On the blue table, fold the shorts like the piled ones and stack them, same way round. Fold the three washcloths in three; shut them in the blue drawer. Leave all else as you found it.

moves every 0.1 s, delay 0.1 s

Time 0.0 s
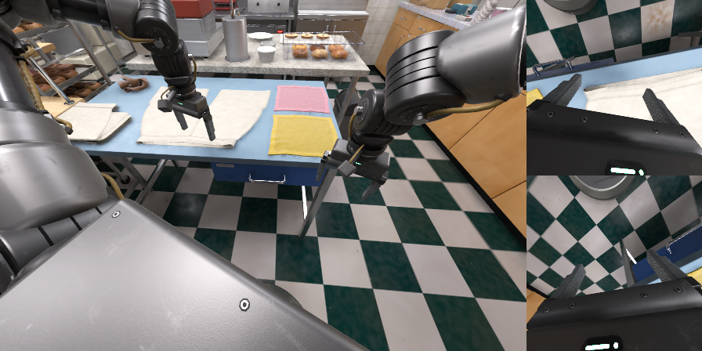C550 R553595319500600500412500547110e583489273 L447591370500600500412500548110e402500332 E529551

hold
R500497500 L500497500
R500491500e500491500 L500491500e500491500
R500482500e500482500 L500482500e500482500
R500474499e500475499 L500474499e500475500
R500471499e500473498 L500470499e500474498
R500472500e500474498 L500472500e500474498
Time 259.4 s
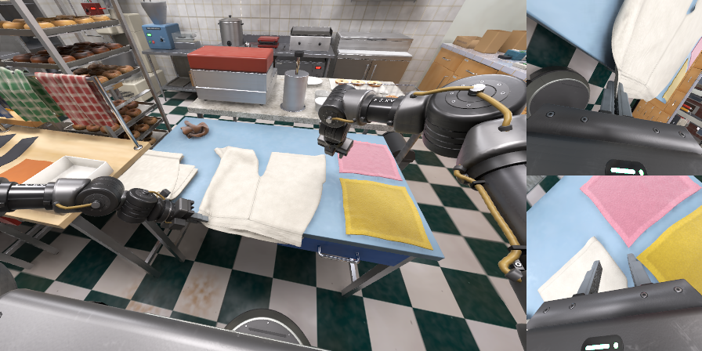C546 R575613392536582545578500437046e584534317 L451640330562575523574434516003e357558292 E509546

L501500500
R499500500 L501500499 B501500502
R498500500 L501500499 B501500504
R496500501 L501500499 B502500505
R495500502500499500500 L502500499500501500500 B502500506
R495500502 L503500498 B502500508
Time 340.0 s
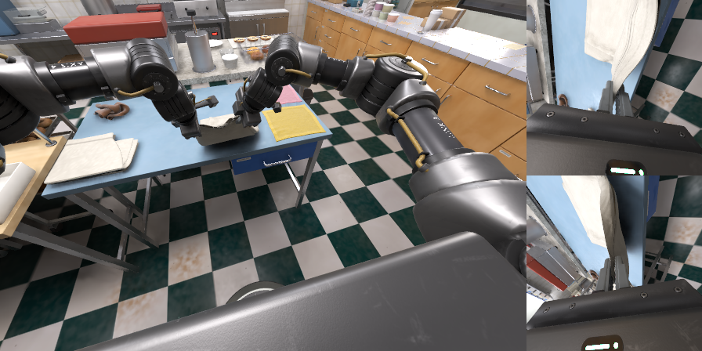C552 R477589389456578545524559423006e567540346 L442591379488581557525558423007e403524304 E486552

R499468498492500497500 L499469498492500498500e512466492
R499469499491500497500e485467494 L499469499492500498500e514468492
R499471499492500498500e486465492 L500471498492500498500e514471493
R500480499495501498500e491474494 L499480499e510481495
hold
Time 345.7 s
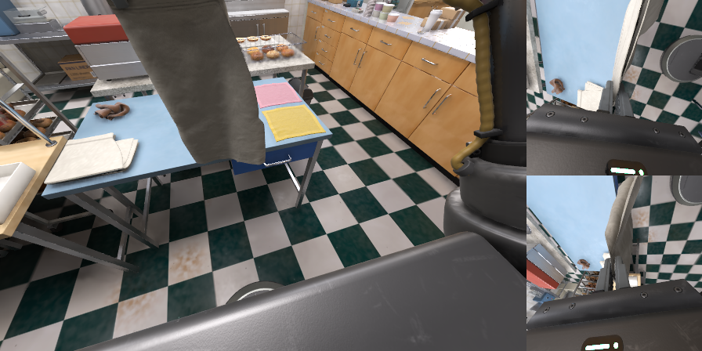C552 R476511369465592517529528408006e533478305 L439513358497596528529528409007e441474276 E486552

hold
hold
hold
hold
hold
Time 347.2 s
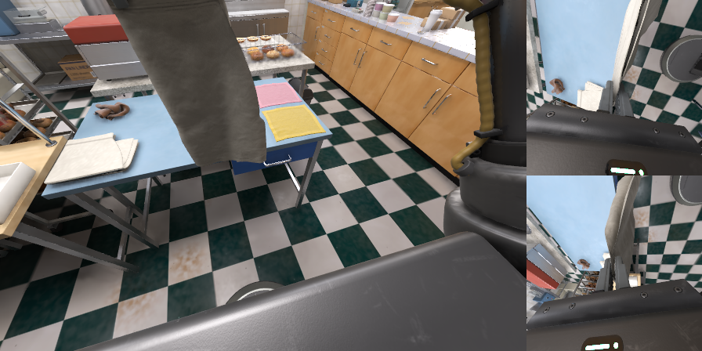C552 R476511369465592517529528408006e533478305 L439513358497596528529528409007e441474276 E486552

hold
hold
hold
hold
hold
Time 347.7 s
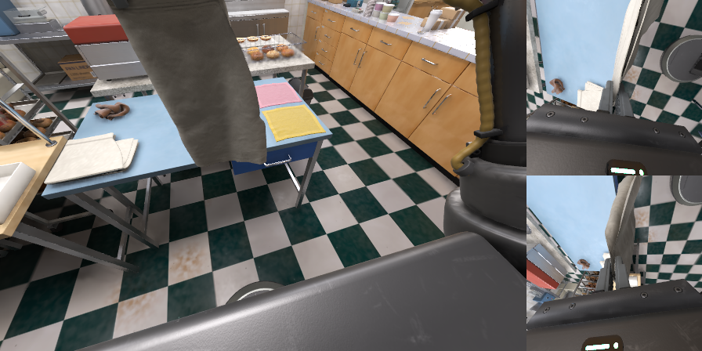C552 R476511369465592517529528408006e533478305 L439513358497596528529528409007e441474276 E486552

hold
hold
hold
hold
hold
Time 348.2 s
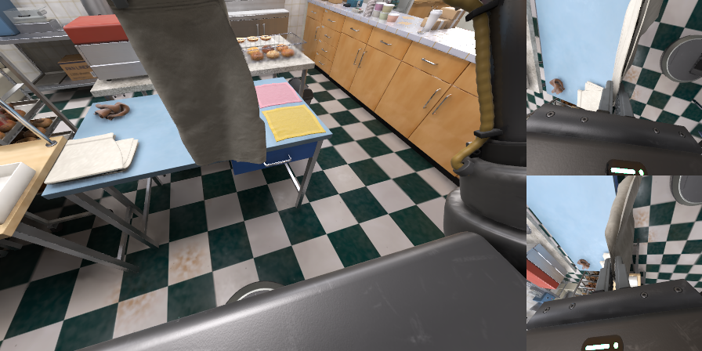C552 R476511369465592517529528408006e533478305 L439513358497596528529528409007e441474276 E486552

hold
hold
hold
hold
hold
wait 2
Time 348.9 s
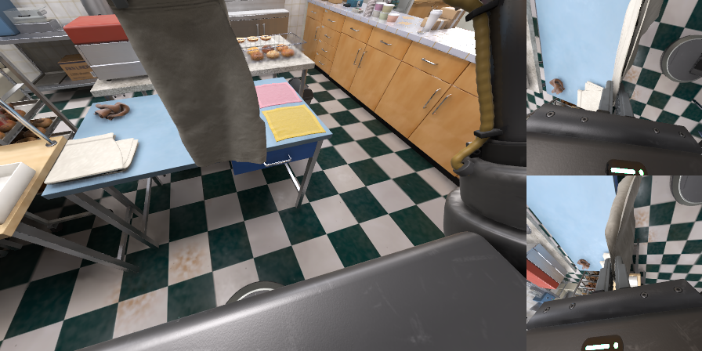C552 R476511369465592517529528408006e533478305 L439513358497596528529528409007e441474276 E486552

hold
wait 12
R499500500
R498500499
hold
hold
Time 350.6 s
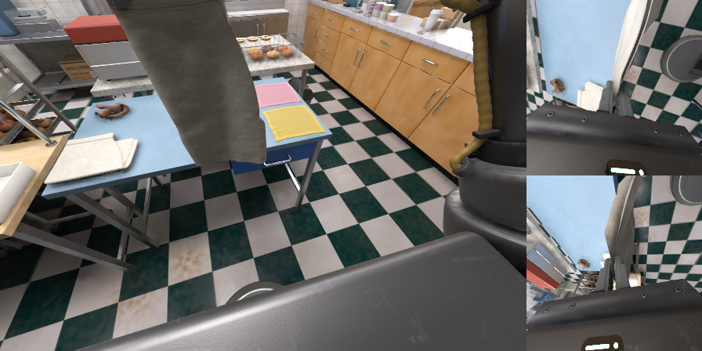C552 R475511368465592517529528408006e533478305 L439513358497596528529528409007e441474276 E486552

hold
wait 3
L500499499
R500495500e500496500 L500495499e500494498
R500488500e500489500 L500488499e499487498
R500479499e499481500 L500479499e500480498
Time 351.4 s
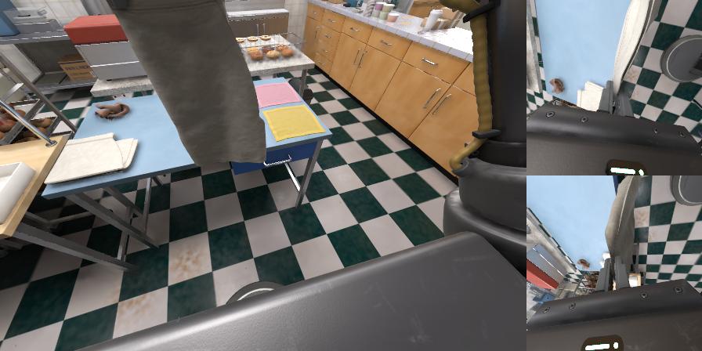C552 R475511369466592517529528408006e532477305 L439513358497596528529528409007e441473275 E486552

R500472498e497477498 L500472499e504477500
R501470499e496476498 L500471499e505476500
R501473499e498476499 L500473499e503477500
R501475500e499477500 L500475500e501477500
R500476500e500477500 L500476500e500477500
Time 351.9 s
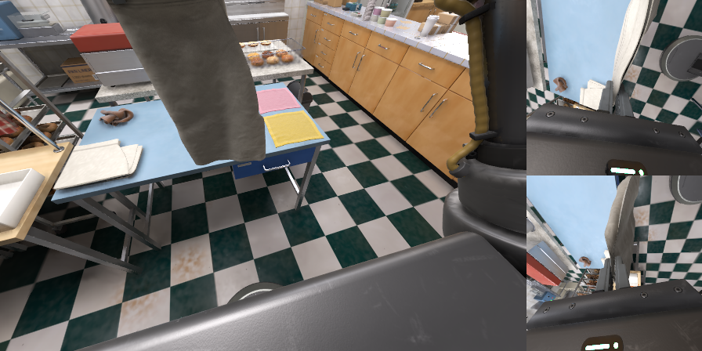C552 R475510368466592517529528408006e531477304 L439512357497596528529528409007e442473276 E486552

R500477500e501477501 L500478500e499476500
R500483499e505477503 L500483499e494476500
R501491499e505485503 L500491499e494485500
Le497494500
R500500500
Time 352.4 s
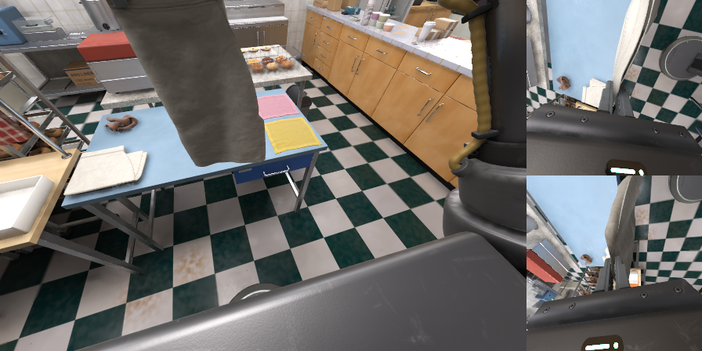C552 R475512369466592517529528408006e533478305 L439513358497596528529528409007e440474276 E486552

hold
hold
hold
hold
hold
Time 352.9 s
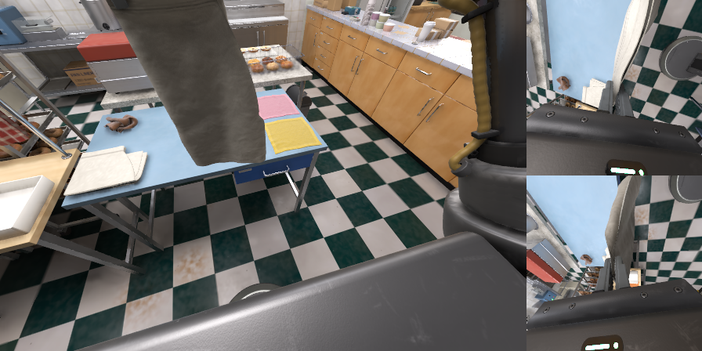C552 R475511369466592517529528408006e532478305 L439513358497596528529528409007e440474276 E486552

B500500502
B500500508
B500500516
B500500525
R498499498 B500500533
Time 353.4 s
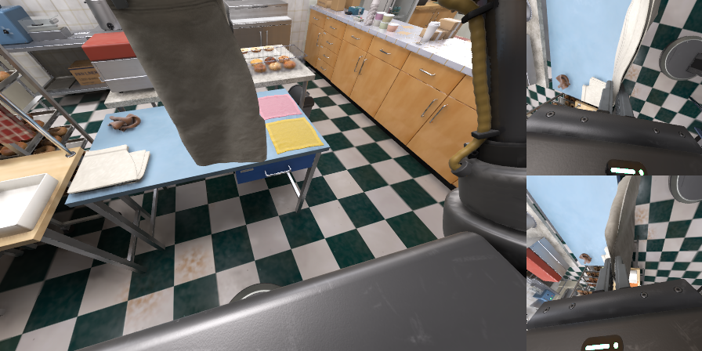C552 R475511369465592517529528408006e531478305 L439513358497596528529528409007e439474275 E486552

B500500541
R498499499 L498499499 B500500548
L498499499 B500500555
R499499499 B500500561
B500500566
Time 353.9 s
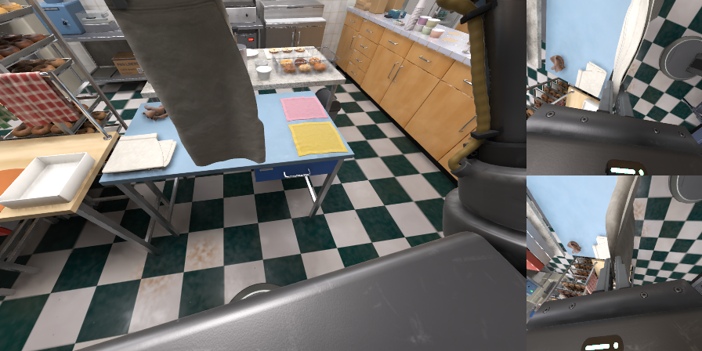C552 R475511369466592517529528408006e530478305 L439513358497596528529528409007e439474274 E486552

L499499498 B500500571
B500500577
R499499498 L499499498 B500500580
B500500583
B500500585
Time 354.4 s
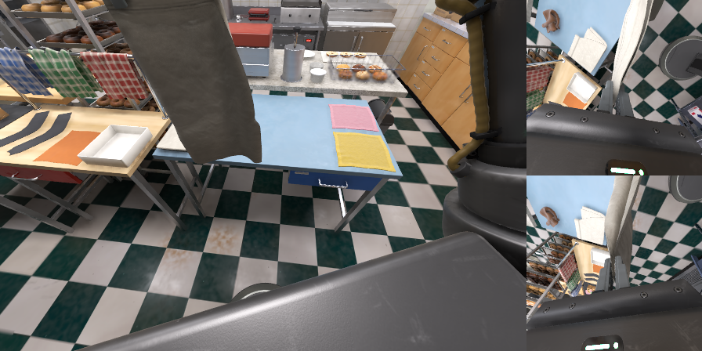C552 R475511368466592517529528408006e529478305 L438513357497596528529528409007e438474273 E486552

B500500586
B500500587
B500500587
B500500586
B500500584
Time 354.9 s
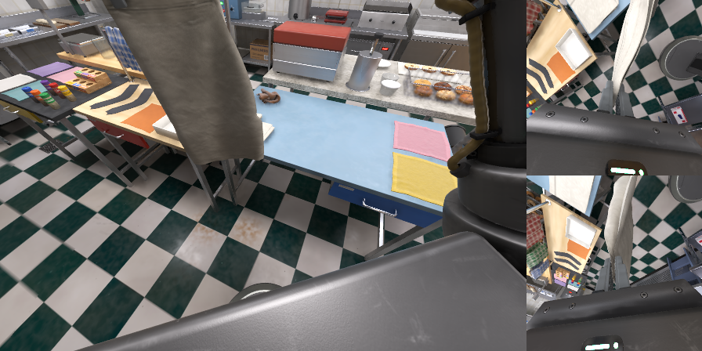C552 R475511368466592517529528408006e529478305 L438513357497596528529528409007e438474273 E486552

B500500581
R501499499 B500500577
B500500573
B500500568
B500500563
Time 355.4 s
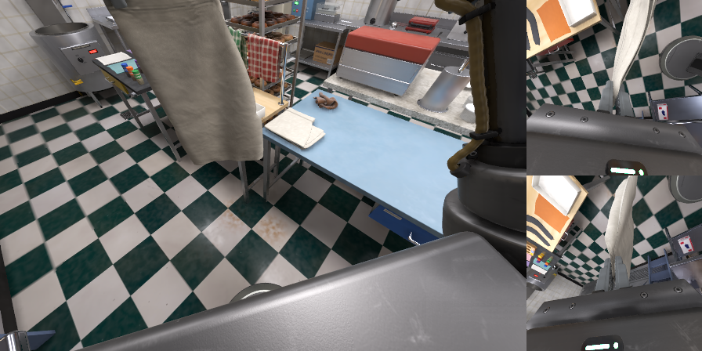C552 R475511368466592517529528408006e530478305 L438513357497596528529528409007e439474274 E486552

B500500556
B500500549
R502499500 L502500500 B500500542
R503499500 B500500535
B500500527
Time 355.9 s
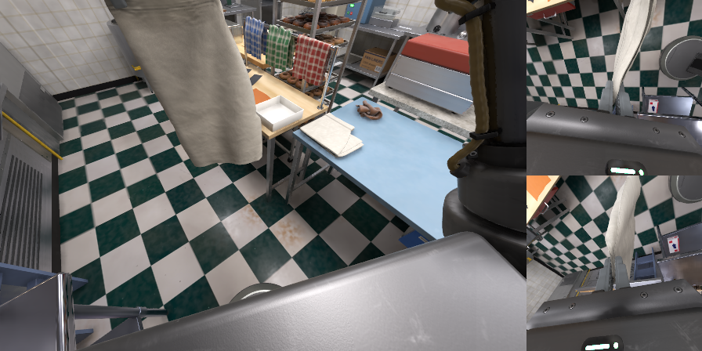C552 R475511369466592517529528408006e531478305 L439513357497596528529528409007e440474275 E486552

L502499500 B500500519
R502499499 B500500511
L502499500 B501500502
R503499500 B506500494
B513500486
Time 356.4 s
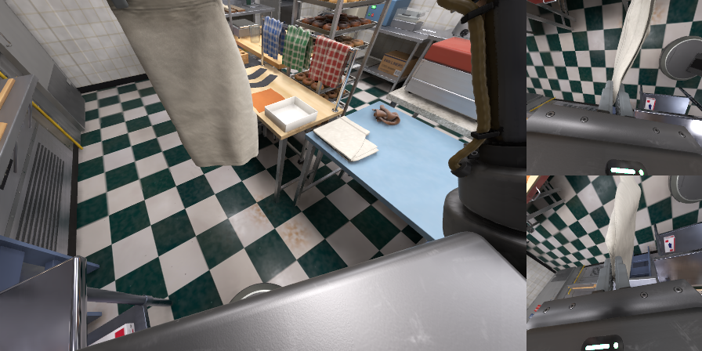C552 R475511368466592517529528408006e533478306 L439513358497596528529528409007e441474277 E486552

B520500479
B527499471
L500502504 B534499464
B542498458
L502500502 B547498453
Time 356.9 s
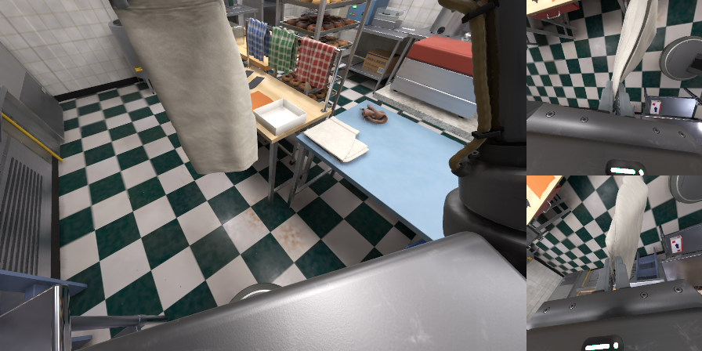C551 R476511369466592517529528408006e533478307 L439513358497596528529528409007e441474280 E486552

R503500502 L502500502 B552498447
B557497442
L502500501 B562496436
B566496432
B568496432
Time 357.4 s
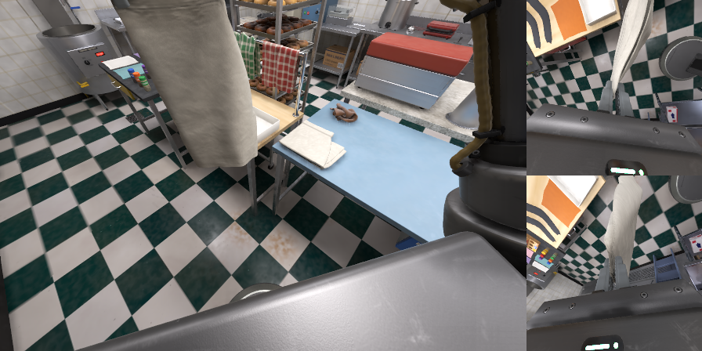C551 R476511369466592517529528408006e534478308 L440513358497596529529528409007e442474282 E486552

B570495429
R502499499500501500500 L501499500500501500500 B572495426
B573495427
B572495427
B572495426
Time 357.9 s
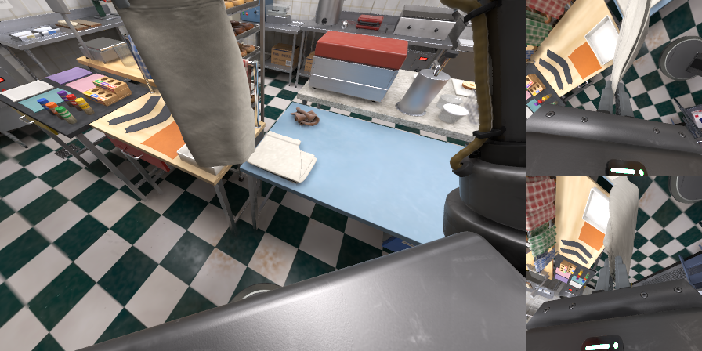C552 R476511369466592517529527408006e535478308 L440513358497596528529528408007e442474281 E486552

B571495428
L502499499 B569495432
B565495434
B561496438
B557496444
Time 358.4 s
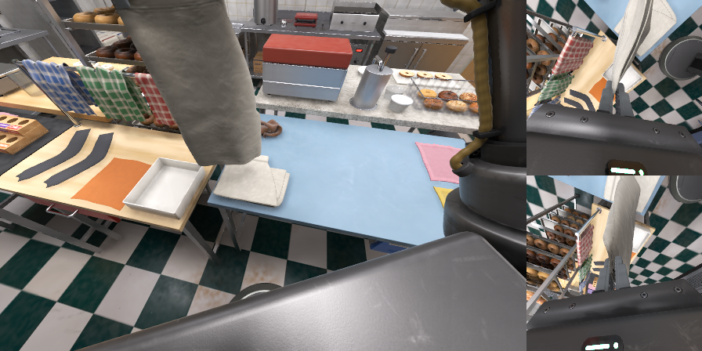C552 R476512369466592517529527408006e533478304 L440513358497596528529527408007e441474275 E486552

R501498496 B553497448
L500499497 B547497453
R500499498 B541498459
B534498466
B527498474
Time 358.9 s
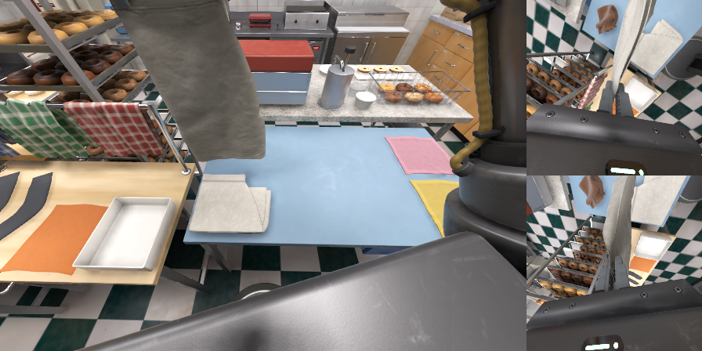C552 R476512369466592517529527408006e533478305 L439514358497596528529528408007e441474277 E486552

R500497496 B520499481
L499497495 B513499489
R498498496 B506499495
hold
hold
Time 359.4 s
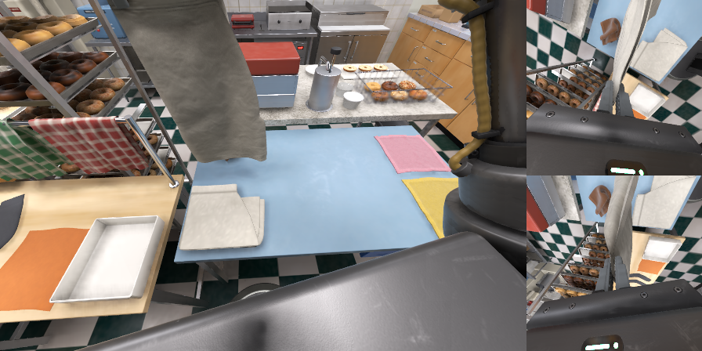C552 R476512369466592517529527408006e532478304 L439513358497596528529528408007e441474275 E486552

hold
hold
hold
hold
L499500499
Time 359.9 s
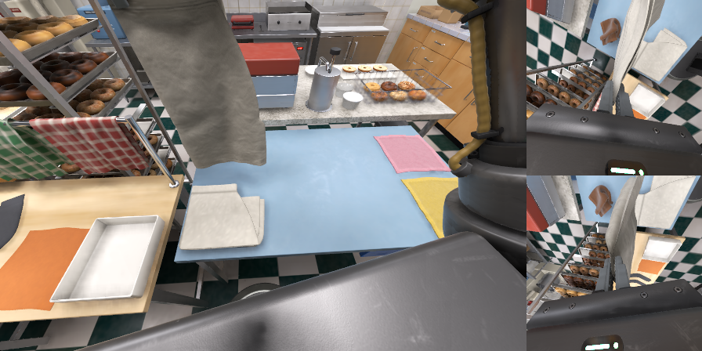C552 R475511369466592517529528408006e532478305 L439513358497596528529528408007e440474276 E486552

hold
hold
hold
B500500500
hold
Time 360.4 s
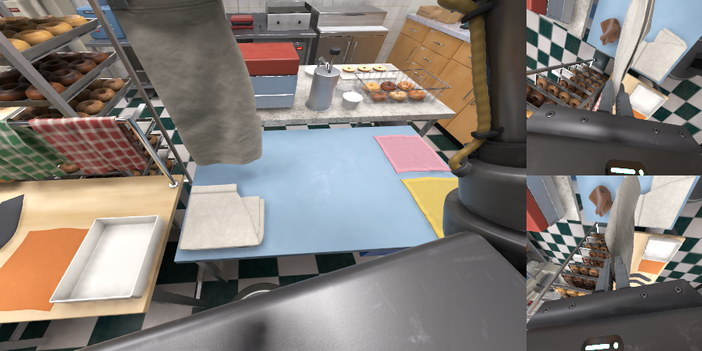C552 R475511369466592517529528408006e532478305 L439513358497596528529528408007e440474276 E486552

hold
hold
hold
hold
hold
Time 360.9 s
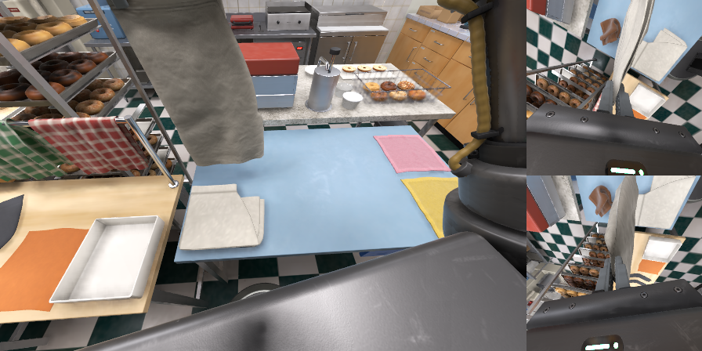C552 R475511369466592517529528408006e532478305 L439513358497596528529528408007e440474276 E486552

hold
hold
hold
hold
hold
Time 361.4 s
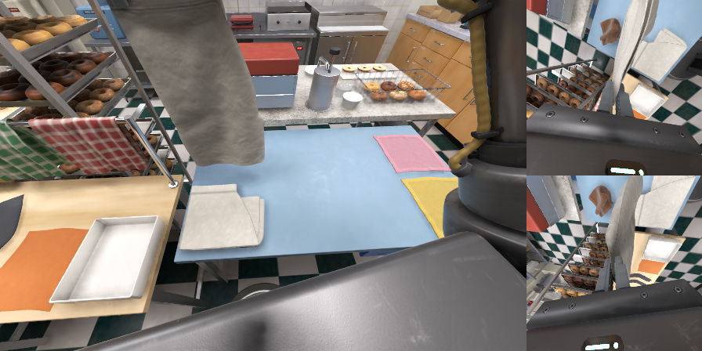C552 R475511369466592517529528408006e532478305 L439513358497596528529528408007e440474276 E486552

hold
hold
hold
hold
hold
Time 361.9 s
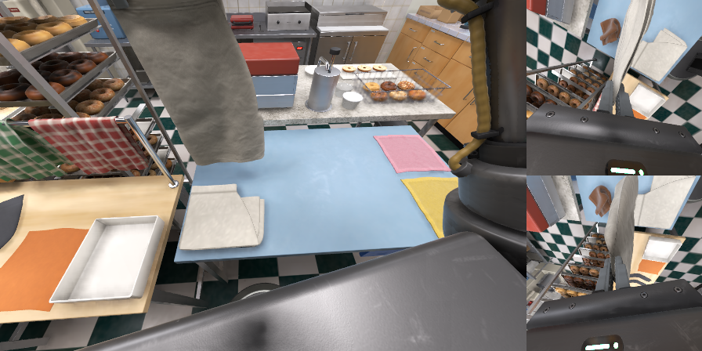C552 R475511369466592517529528408006e532478305 L439513358497596528529528408007e440474276 E486552

hold
hold
hold
hold
hold
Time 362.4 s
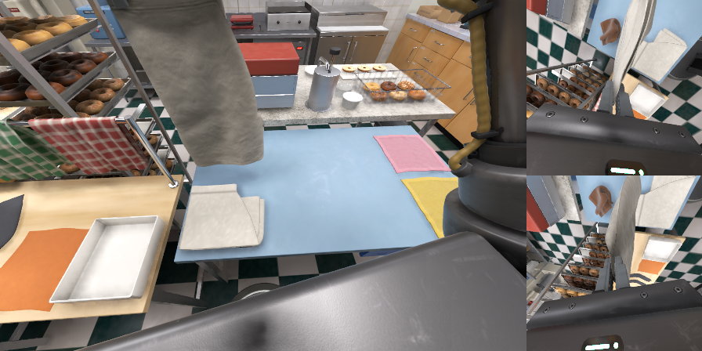C552 R475511369466592517529528408006e532478305 L439513358497596528529528408007e440474276 E486552

hold
hold
hold
hold
hold
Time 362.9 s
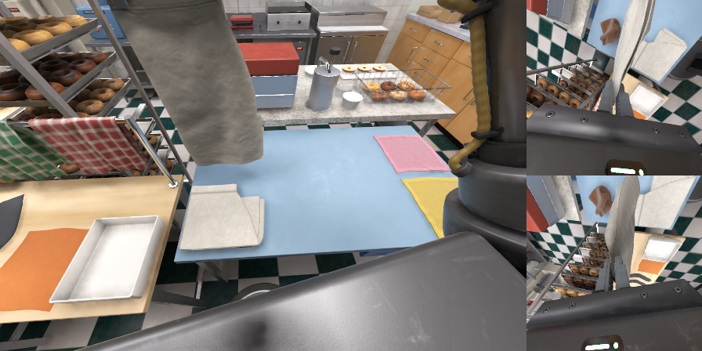C552 R475511369466592517529528408006e532478305 L439513358497596528529528408007e440474276 E486552

hold
hold
hold
hold
hold
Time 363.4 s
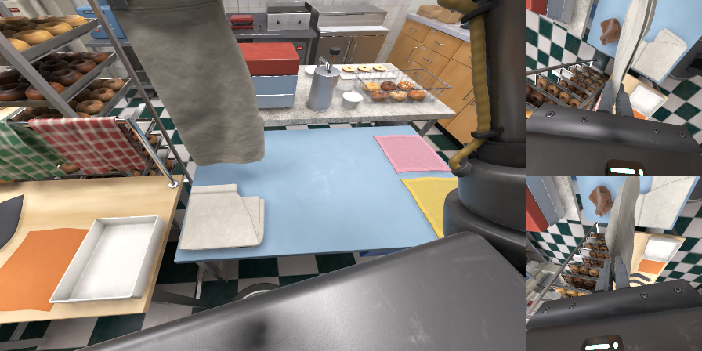C552 R475511369466592517529528408006e532478305 L439513358497596528529528408007e440474276 E486552

hold
hold
hold
hold
hold
